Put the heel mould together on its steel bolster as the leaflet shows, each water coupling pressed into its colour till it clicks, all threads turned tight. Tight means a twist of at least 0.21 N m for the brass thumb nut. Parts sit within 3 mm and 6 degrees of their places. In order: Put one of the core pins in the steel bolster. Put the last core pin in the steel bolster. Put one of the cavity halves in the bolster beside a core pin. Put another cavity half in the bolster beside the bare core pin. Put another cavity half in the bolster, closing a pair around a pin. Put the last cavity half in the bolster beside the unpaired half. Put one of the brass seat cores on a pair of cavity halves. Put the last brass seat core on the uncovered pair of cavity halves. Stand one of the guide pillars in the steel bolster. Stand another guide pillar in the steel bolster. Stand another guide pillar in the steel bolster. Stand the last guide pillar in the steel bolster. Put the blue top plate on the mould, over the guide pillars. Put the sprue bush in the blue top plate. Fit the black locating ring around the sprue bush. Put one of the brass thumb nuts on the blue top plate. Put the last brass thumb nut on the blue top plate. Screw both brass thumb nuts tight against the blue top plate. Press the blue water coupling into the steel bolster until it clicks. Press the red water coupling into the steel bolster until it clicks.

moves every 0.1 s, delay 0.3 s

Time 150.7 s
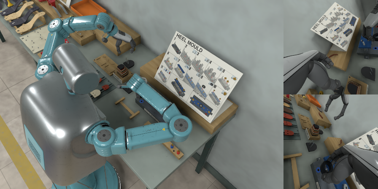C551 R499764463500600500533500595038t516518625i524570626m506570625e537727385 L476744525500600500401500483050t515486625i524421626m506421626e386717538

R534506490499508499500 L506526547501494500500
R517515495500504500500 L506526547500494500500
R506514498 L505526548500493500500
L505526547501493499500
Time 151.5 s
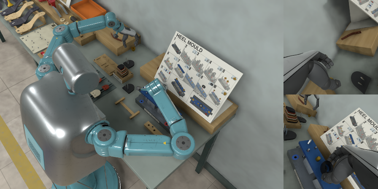C551 R522765455500600500549500587038t516518625i524570626m506570625e537729366 L481767565500600499406500465050t515486625i524421626m506421626e389728539

R499499500 L504526525501497499500
L503520512501498499500e510506498
L502511504
Rt499512498
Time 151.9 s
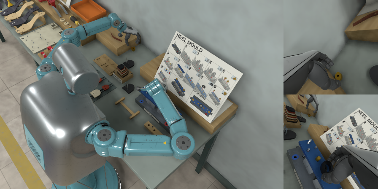C551 R522765455500600500549500587038t516518625i524570626m506570625e537729366 L484779583499600499409499458050t515486625i524421626m506421626e399733538

hold
hold
hold
hold
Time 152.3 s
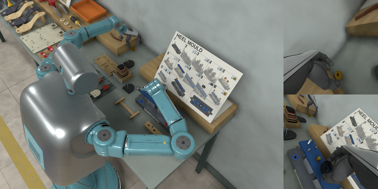C551 R522765455500600500549500587038t515518624i524570626m506570625e537729366 L484783585500600500410500457050t515486625i524421626m506421626e402735537

hold
R500500501
R501501501
R501503501501500500500t501513498m500493497
R500504501
R500504500
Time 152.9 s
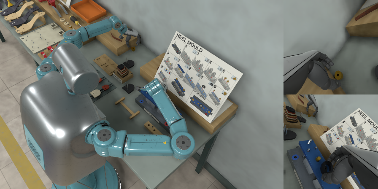C551 R522765455500600500549500587038t514517624i524570626m506570625e537729366 L484783585500600500410500457050t515486625i524421626m506421626e401735537

R499505500
R500506500
R500505500
R500504500
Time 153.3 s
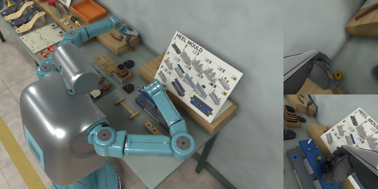C551 R522767456500600501549499587038t515517624i524570626m506570625e537730366 L484783585500600500410500457050t515486625i524421626m506421626e401735537

R500504500
hold
hold
hold
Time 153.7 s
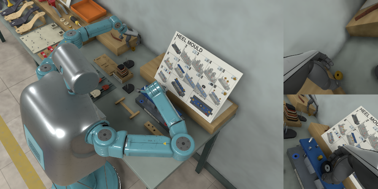C551 R522769456500600501549499587038t515517624i524570626m506570625e537731366 L484783585500600500410500457050t515486625i524421626m506421626e401735537

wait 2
L500504500t500493500i500505500m500505500
L499509500499500500500
R500500500 L499512500i500506500m500505500
L500512500t500495500i500506500m500506500
L500511500t500495500i500506500m500506500
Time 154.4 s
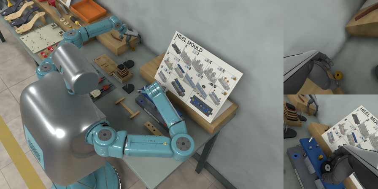C551 R522769456500600501549499587038t515517624i524570626m506569625e537731366 L484784585500600500410500457048t515485625i524421626m506422626e401735537

L500510500t500495500i500506500m500506500
Rt502513498 L500507500t500495500i500506500m500506500
L500505500t500495500i500506500m500506500
Lt500494500i500506500m500506500
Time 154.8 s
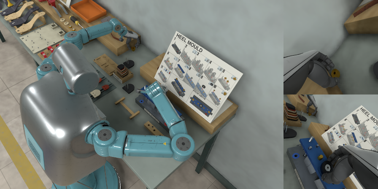C551 R522769456500600501549499587038t515517624i524570626m506569625e537731366 L484789585500600499410500457033t515477625i524429626m506429626e402737536

Lt500498499i500502499m500501499
Lt500492497i499504498m500502498
Lt501487496i498506498m500505497
Lt501484496i498508498m500507498
